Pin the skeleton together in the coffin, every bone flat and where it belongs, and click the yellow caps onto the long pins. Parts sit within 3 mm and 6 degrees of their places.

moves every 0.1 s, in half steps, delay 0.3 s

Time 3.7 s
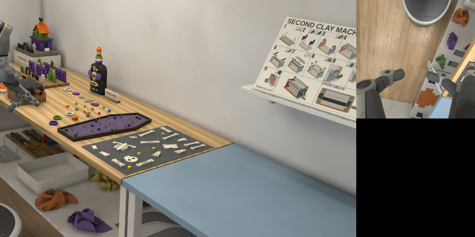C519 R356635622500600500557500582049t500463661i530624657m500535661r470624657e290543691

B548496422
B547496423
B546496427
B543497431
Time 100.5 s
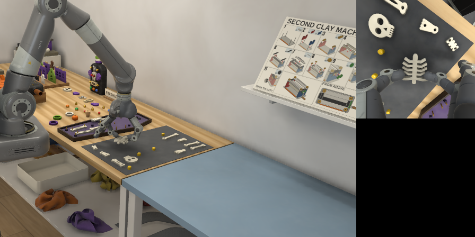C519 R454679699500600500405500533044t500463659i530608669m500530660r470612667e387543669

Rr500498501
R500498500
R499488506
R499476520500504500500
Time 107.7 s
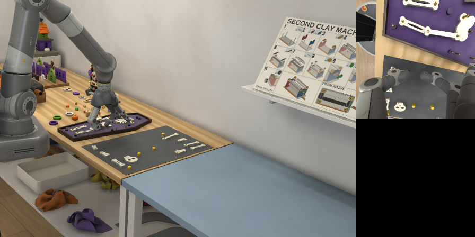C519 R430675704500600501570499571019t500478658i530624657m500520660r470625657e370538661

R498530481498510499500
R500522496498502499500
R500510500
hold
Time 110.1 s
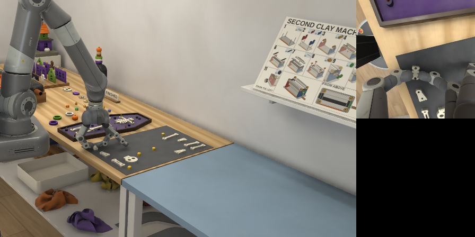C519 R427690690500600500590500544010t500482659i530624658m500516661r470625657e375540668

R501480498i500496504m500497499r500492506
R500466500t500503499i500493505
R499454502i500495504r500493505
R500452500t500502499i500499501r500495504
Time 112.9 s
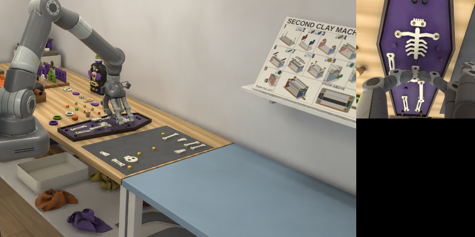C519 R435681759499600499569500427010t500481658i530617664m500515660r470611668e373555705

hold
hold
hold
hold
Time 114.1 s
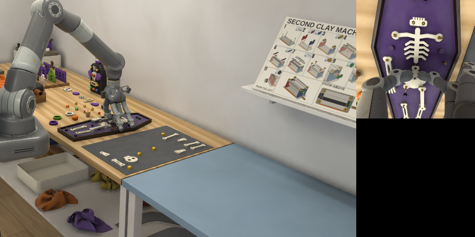C519 R435685759500600500569500427010t500481658i530617664m500515660r470611668e375557708

R500508500
R500506500
R500506500
hold
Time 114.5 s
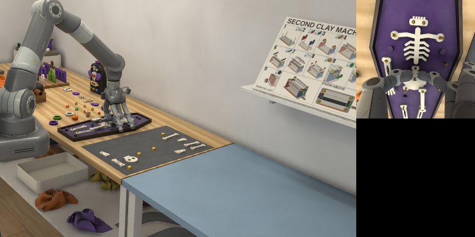C519 R435686759500600500569500427010t500481658i530617664m500515660r470611668e375557709

R500502500
hold
hold
R500498500t500501499
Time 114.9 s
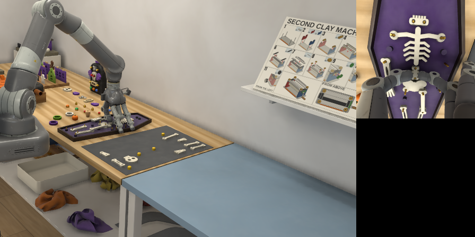C519 R435688759500600500569500427010t500481658i530617664m500515660r470611668e375558709

Rt500501500m500499500
R500498500t500499500m500501500
R500498500t500498500m500502500
Rt500496500m500504500
R501498498t500497500i500503497m500504500r500506496
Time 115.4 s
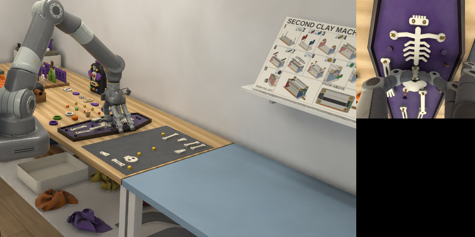C519 R435688759500600500569500427010t500481658i530617664m500515660r470611668e375558709

Ri500505495r500509493
Rr500510492
R500498500i500509492r500507494
R500482500i500508493r500505495
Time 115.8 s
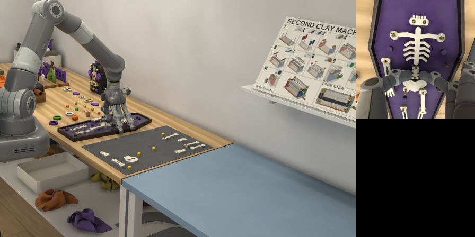C519 R435687759500600500569500427016t500479658i530617664m500518660r470613667e375557709

R500464496500504500500t500501500m500499499r500503497
R505450467500516500500
R512446435500528500500i500505496m500499500
R520462405500540500500
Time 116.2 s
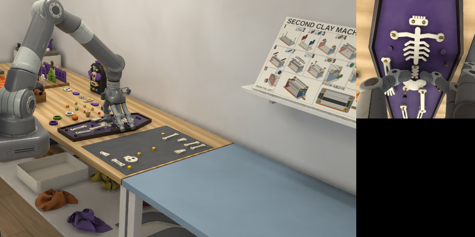C519 R435684759500600500568500427018t500478658i530620661m500520660r470623658e374556707

R524484385499550502500
R525498378499554502500
R526500377498554499500
R524500376498554499500e497484461
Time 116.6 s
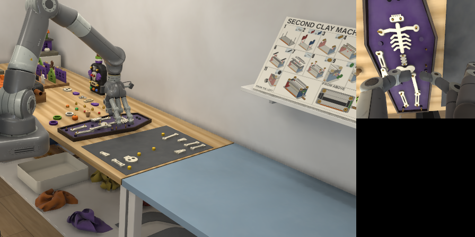C519 R438675743500600501548500412016t500479658i530624658m500519660r470624657e372548694

R526500377497554501500
R525500378497554501500
R526500377498554499500
R526500377498552499500
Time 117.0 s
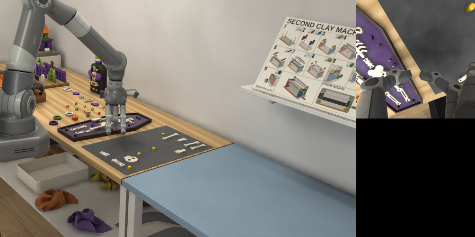C519 R444675715500600501508501400016t500479658i530625657m500519660r470624657e373544684

R526500377497552501500
R526500377497554501500
R525504378498554499500
R523514391498548499500
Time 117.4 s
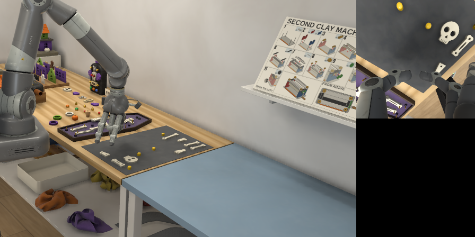C519 R449675688500600501467501406016t500479658i530625657m500519660r470624657e375542677

R520524407497540501500
R512532444497524501500
R506532479498510499500
R503522495
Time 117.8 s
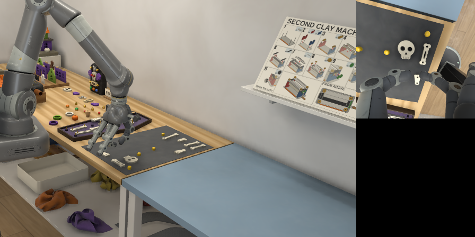C519 R454676665500600501436501423016t500479658i530625657m500519660r470624657e380543677

R500510500
R499504502
hold
R500500500
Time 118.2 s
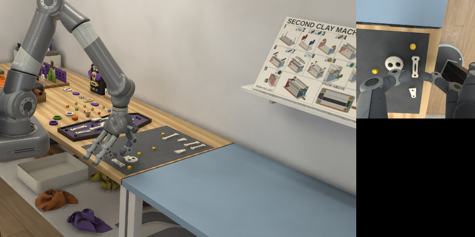C519 R456683657500600500428500431016t500479658i530625657m500519660r470624657e388546681

hold
R500500500
R500510500
R498520499
R498524499
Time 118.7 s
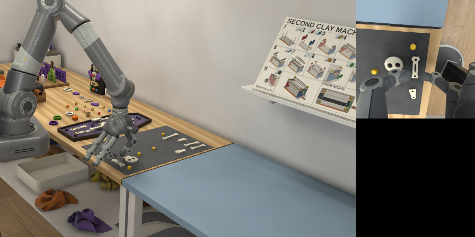C519 R456683657500600500428500431016t500479658i530625657m500519660r470624657e388546682

R500524500
R500518500
R500512500
hold
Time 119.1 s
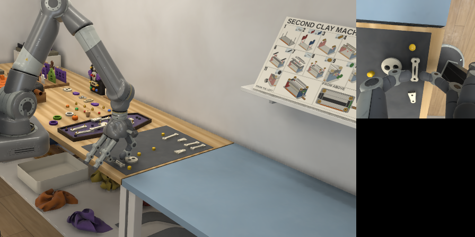C519 R455688657500600500428500431016t500479658i530625657m500519660r470624657e391548683

hold
Rt500504500m500496500
Rm500495500
Rt500504500m500495500
Rt500504500m500495500
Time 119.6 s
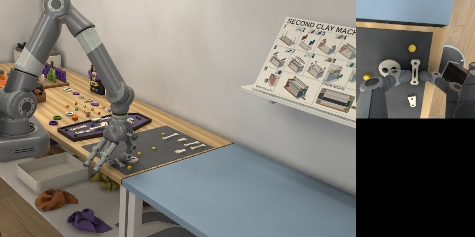C519 R455690657500600500428500431016t500479658i530625657m500519660r470624657e393549684

Rt500504500m500495500
Rt500500499i500498502m500497498r500499501
Ri500495504r500495504
R500494500i500494505m500497497r500494505
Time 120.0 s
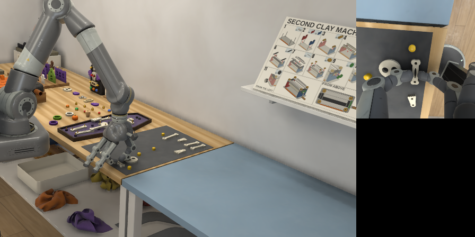C519 R455690657500600500428500431008t500483658i530625657m500514661r470624657e393549684

R500482500t500502499i500494505m500496498r500493505
R500464500i500493505m500497499r500494505
R499454502
R500454500i500495504r500496503
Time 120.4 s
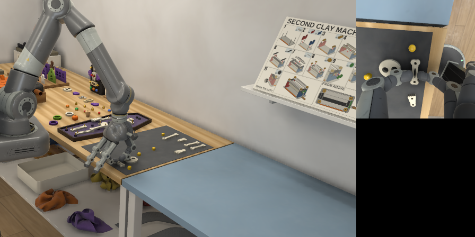C519 R455689657500600500428500431008t500482658i530620661m500513660r470619661e391548683

R500460500i500496503r500495503
R500478500
R500494500
hold
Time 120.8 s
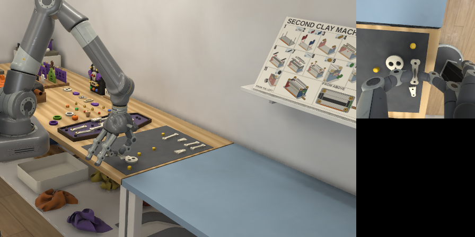C519 R455680657500600500428500431008t500482658i530614666m500513660r470614665e385545680

hold
R500486509500496500500
R498472521500488500500
R495470555500472500500
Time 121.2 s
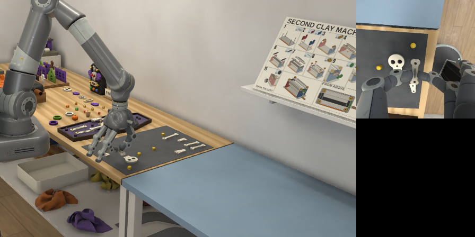C519 R455677657500600500428500431008t500482658i530611668m500513660r470610667e383544679

R491478589500456500500
R489490613500448500500
R489496620500444500500
R489500620500440500500
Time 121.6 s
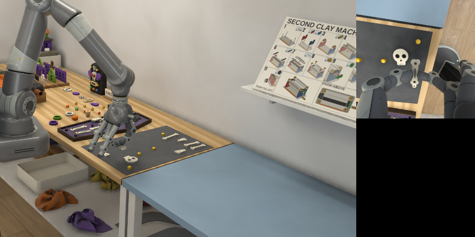C519 R455673663500600500436500423008t500482658i530611668m500513660r470610667e378542675

R489500622502440501500
R489500622502442501500
R489500622502442501500
R489500622502442501500
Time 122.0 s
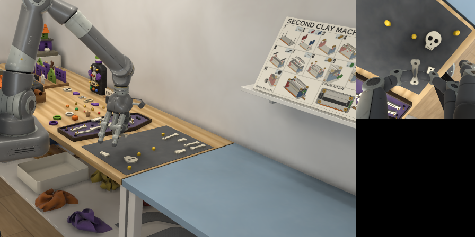C519 R452671689500600499474499403008t500482658i530611668m500513660r470610667e374542678

R487500621502442501500
R489504620502440501500
R489510615502442501500
R492528597503454499500
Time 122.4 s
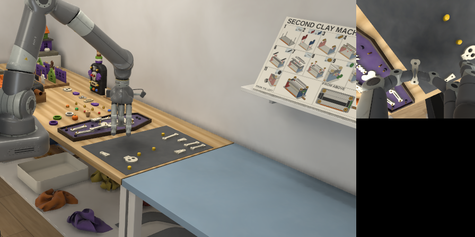C519 R450671716500600499519499402008t500482658i530611668m500513660r470610667e375545687

R493544572503466499500
R498546539502480501500
R501538512
R503522499
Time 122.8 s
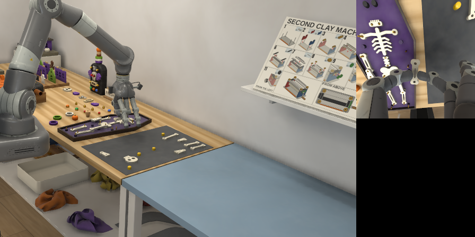C519 R447674741500600499558499419008t500482658i530611668m500513660r470610667e377551699

R502508496503502499500
R501502498
hold
hold
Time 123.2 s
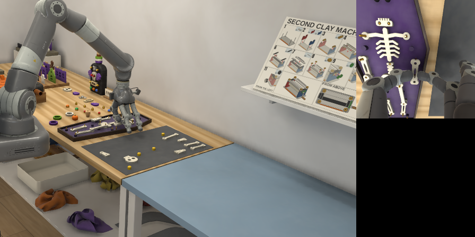C519 R447682747500600499565500424008t500482658i530611668m500513660r470610667e380555704

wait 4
R500504500
R500506500
R500508500
R501508498
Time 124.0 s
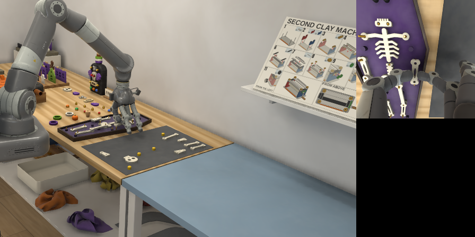C519 R447683747500600500565500424008t500482658i530611668m500513660r470610667e379555704

R501510498
R500512500
R500514500
R500512500
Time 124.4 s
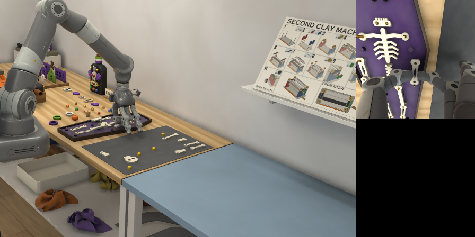C519 R447684746500600500565500424008t500482658i530611668m500513660r470610667e380556705

R500508500
R500504500
hold
hold
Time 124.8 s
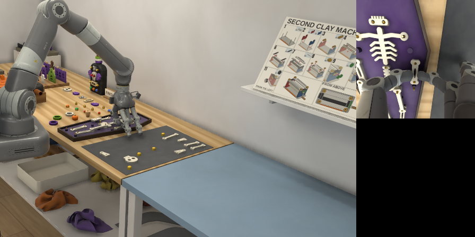C519 R447687747500600500565500424008t500482658i530611668m500513660r470610667e381557706

Rt500501499m500499500
R500498500t500500499m500500501
Rt500498500m500502500
R500496500t500497500m500503500
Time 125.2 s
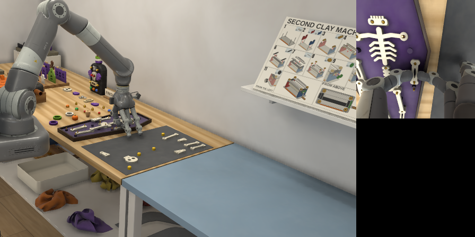C519 R447687747500600500565500424008t500482658i530611668m500513660r470610667e381557706

Rt500498500
Ri500506496m500503500r500506496
Ri500510493r500509494
Rt500501500i500510492r500510493
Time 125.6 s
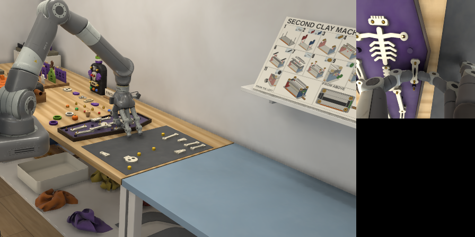C519 R447687746500600500565500424010t500481658i530611668m500514660r470610667e381557706

R500498500i500507494r500508494
R500486500i500505496r500505495
R500468496500502500500t500496500m500504500r500503497
R505452471500514500500t500487501i500502498m500512500r500502498
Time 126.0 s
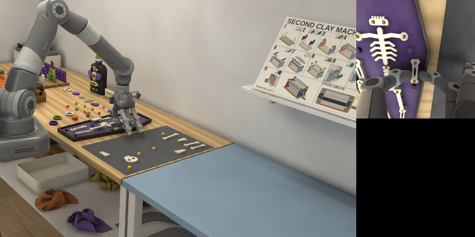C519 R447687747500600500565500424014t500480658i530619662m500517660r470619662e381557706

R514446445500528500500t500484500m500516500r500502499
R522462415500542500500t500487500
R526484394500552500500e494482468
R527498388499556502500e500486473
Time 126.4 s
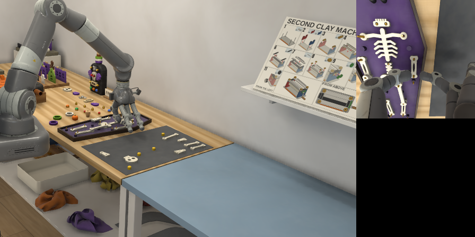C519 R447680744500600500561500421022t500476658i530624658m500521660r470623658e379554702

R528500386499558502500e506488474
R528500385498558499500
R528500386498558499500
R528500386498558499500
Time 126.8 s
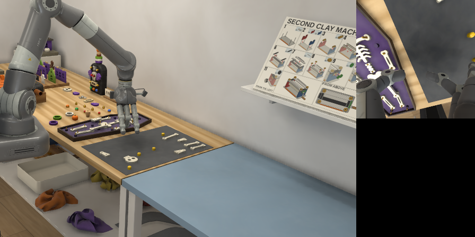C519 R453675719500600501523501403046t500464658i530624657m500534660r470625657e378548692

R529500387497556501500
R528502386497556501500
R528504389498556499500
R524516402500548500500
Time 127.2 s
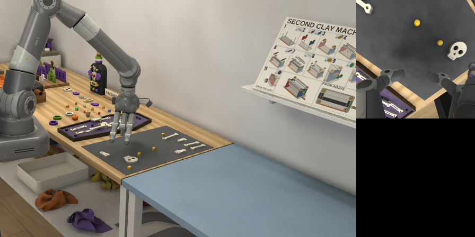C519 R459675697500600501483501402047t500463658i530624657m500534660r470625657e380547688

R518528424500538500500
R512532459498522499500
R504528487
R499518497
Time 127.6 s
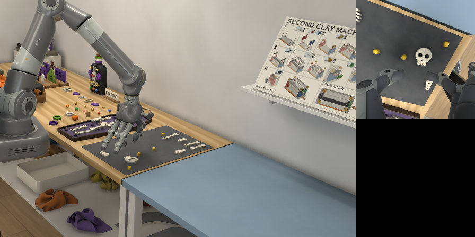C519 R465677673500600501444501417047t500463658i530624657m500534660r470625657e387549688

R500510500498500499500
hold
hold
hold
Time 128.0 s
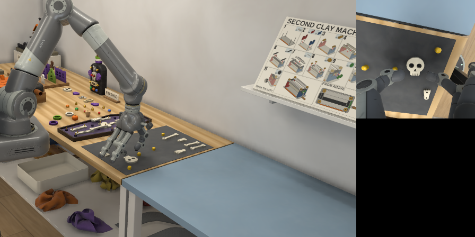C519 R466683667500600500436500423047t500463658i530624657m500534660r470625657e393552690

hold
R500510500
R500520500
R501524498
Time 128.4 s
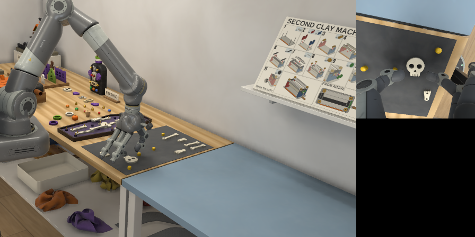C519 R466683667500600500436500423047t500463658i530624657m500534660r470625657e393552691

R499524497
R498520499
R500512500
hold
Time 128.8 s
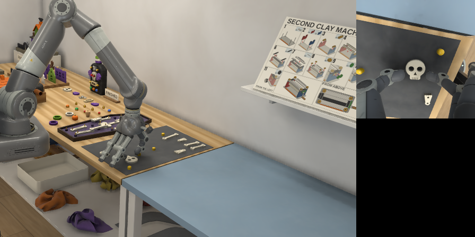C519 R466687667500600500436500423047t500463658i530624657m500534660r470625657e395553692

hold
R499500502t500504500m500496500
Rm500495500
Rm500495500
Rt500505500m500495500
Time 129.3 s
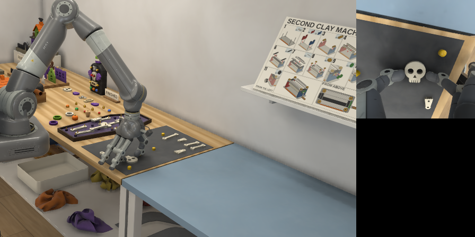C519 R466690667500600500436500423047t500463658i530624657m500534660r470625657e397555692

Rt500503499i500499501m500497499
Rt500505498i500494505m500494497r500496503
R500500500i500493506m500493497r500491507
R500492500i500492506
R500480500i500492506r500492506
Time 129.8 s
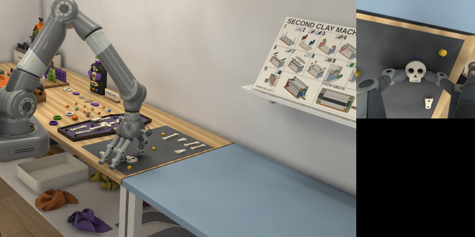C519 R466690667500600500436500423041t500467659i530624658m500531661r470625657e397555693

R501464498i500492506r500492506
R501454498i500492505r500492505
R500454500i500492505r500492505
R500460500i500492505r500492505
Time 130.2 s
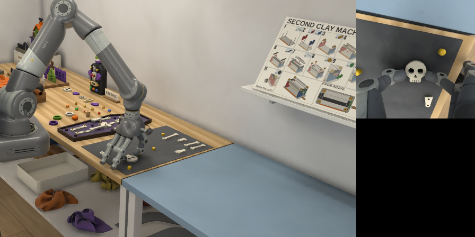C519 R466687667500600500436500423041t500467659i530614665m500531661r470615665e394553691

R500476500i500492505r500492505
Ri500492504r500492505
Ri500493503r500493503
hold
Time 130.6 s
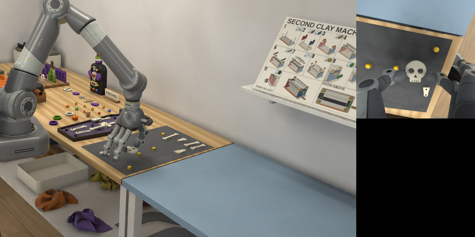C519 R466677667500600500436500423041t500467659i530605671m500531661r470605671e389549688

R499498502i500496502r500497501
R500486509500496500500
R500474522500492500500
R498472557500480500500
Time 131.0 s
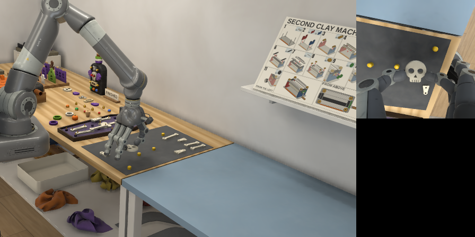C519 R466677667500600500436500423041t500467659i530597675m500531661r470597675e389549688

R497478592500468500500
R497488614499460502500
R495496623500458500500
R495500623502458501500
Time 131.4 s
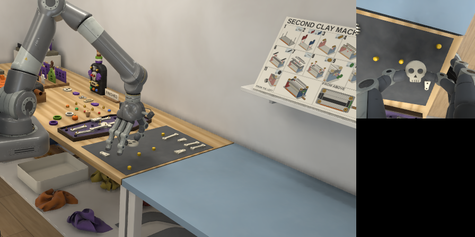C519 R466672677500600500446500416041t500467659i530594677m500531661r470596676e384548688

R494500624502456501500
R497502623502456501500
R497500623502456501500
R497500623503458499500
